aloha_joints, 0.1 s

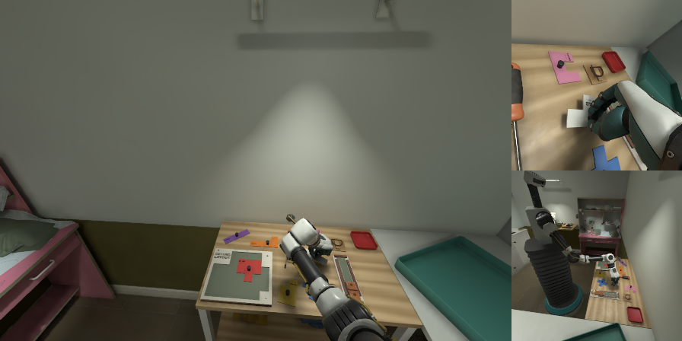R joints 21 27 60 -12 -79 85, 437 -568 58, 0 0 -100, -4 -100 0, 9, tips 15 33 124, 24 56 125, 6 58 125, -10 41 59, -21 41 53. Torso joints 447. Base. Head -31 29. Camera 71 -53 777, 75 -45 -48, -52 -86 0
[0.367, 0.469, 1.055, -0.217, -1.379, 1.486, 0.09, 0.015, 0.033, 0.124, 0.024, 0.056, 0.125, 0.006, 0.058, 0.125, -0.010, 0.041, 0.059, -0.021, 0.041, 0.053, 0.447, 0.000, 0.000, 0.000, -0.542, 0.499]

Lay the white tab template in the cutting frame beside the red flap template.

[0.220, 0.480, 1.333, -0.143, -1.334, 1.235, 0.00, 0.015, 0.037, 0.123, 0.024, 0.054, 0.125, 0.006, 0.055, 0.125, -0.010, 0.041, 0.059, -0.021, 0.041, 0.054, 0.447, 0.000, 0.000, 0.000, -0.542, 0.499]
